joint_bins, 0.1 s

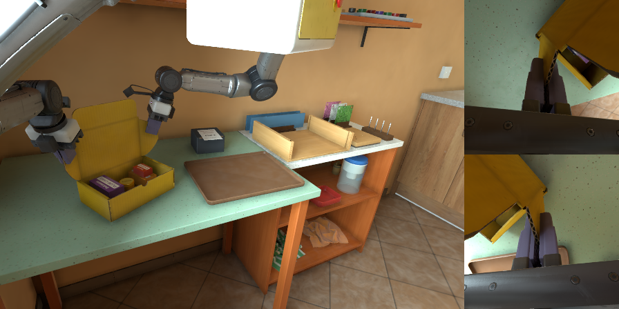R joints 22 31 -53 109 35 -77 4, 424 -102 164, 22 27 -94, 78 -62 0, 2. L joints 30 42 -58 105 50 -67 -10, 448 167 164, 17 -31 -94, -88 -48 0, 2. Torso joints 535. Base. Camera -209 522 485, 42 -80 -42, -87 -49 6

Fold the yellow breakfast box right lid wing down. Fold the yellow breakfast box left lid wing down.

122 122 131 131 113 121 151 0 122 124 132 133 112 122 156 0 128 128 128 128
